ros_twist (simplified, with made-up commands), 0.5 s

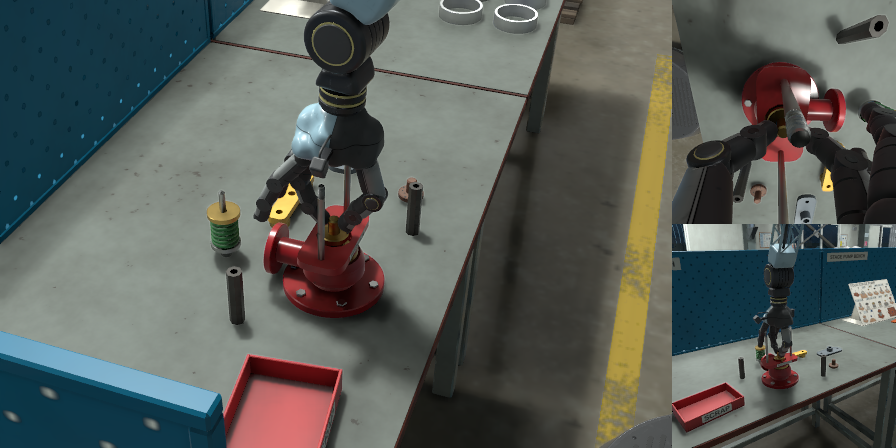R 689 253 128, 5 0 -100, 100 9 5, 11, tips 0 -19 176, 30 95 176, 0 16 178, -30 95 177. Camera 277 1169 881, 32 -72 -61, -91 -42 1

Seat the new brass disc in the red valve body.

twist: {linear: {x: 0.001, y: 0.001, z: -0.021}, angular: {x: 0.00, y: 0.00, z: 0.00}}
gripper: {position: 0.000}
thumb: {thumb_x: 0.000, thumb_y: 0.000, thumb_z: 0.000}
index: {index_x: 0.000, index_y: 0.000, index_z: 0.000}
middle: {middle_x: 0.000, middle_y: 0.000, middle_z: 0.000}
ring: {ring_x: 0.000, ring_y: 0.000, ring_z: 0.000}
